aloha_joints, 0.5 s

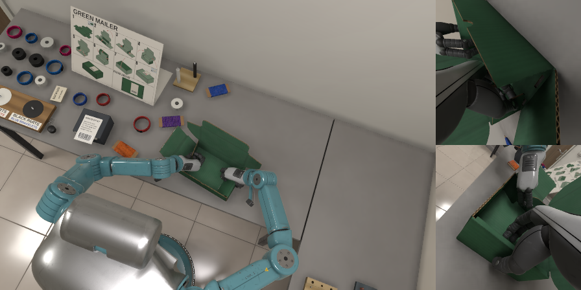R joints 80 34 -86 80 107 -57 -58, 517 -102 39, 0 0 -100, -4 100 0, 41, tips 15 19 124, 21 73 125, 4 77 125. L joints 37 26 -53 115 6 -69 -28, 518 92 34, 65 36 -66, -33 93 18, 0, tips 15 -41 124, 22 -53 119, 4 -53 116. Torso joints 273. Base. Camera 146 -209 1381, 32 17 -93, 58 -81 5
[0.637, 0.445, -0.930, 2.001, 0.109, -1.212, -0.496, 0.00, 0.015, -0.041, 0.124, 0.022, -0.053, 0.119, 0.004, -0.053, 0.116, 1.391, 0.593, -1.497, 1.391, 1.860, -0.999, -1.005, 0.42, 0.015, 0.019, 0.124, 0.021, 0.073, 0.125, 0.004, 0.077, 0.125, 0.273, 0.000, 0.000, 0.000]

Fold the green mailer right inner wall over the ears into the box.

[0.635, 0.444, -0.932, 2.001, 0.100, -1.210, -0.495, 0.00, 0.022, -0.074, 0.106, 0.020, -0.038, 0.111, 0.005, -0.042, 0.109, 1.355, 0.595, -1.491, 1.360, 1.860, -0.990, -1.054, 0.28, 0.015, 0.028, 0.123, 0.021, 0.066, 0.124, 0.004, 0.072, 0.125, 0.272, 0.000, 0.000, 0.000]
